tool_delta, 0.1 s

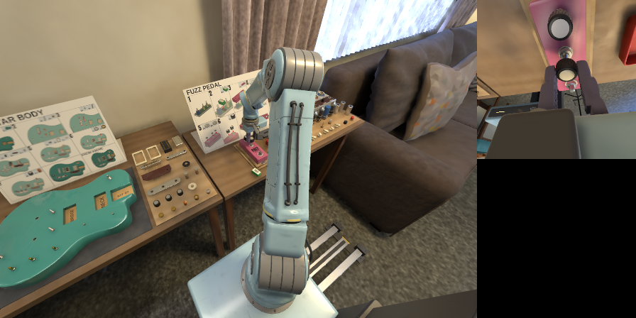R 49 553 639, 0 100 -1, 84 1 54, 24. Camera 1447, 0 73 68, 100 0 0

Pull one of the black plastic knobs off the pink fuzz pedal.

R501479501500500500491
